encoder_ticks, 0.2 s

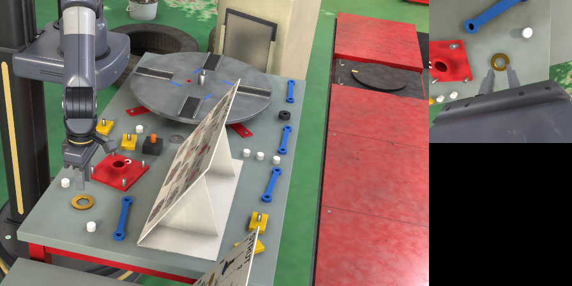R joints 69 62 69 1 49 -69, 252 -509 75, 1 0 -100, -1 -100 0, 28. Torso joints 585. Base. Camera 710 -1619 1011, -11 82 -56, 98 19 9
2838,2748,2831,2054,2611,1259,28,585,0,0,2048

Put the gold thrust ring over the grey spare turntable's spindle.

2842,2741,2843,2054,2606,1255,68,584,0,0,2048
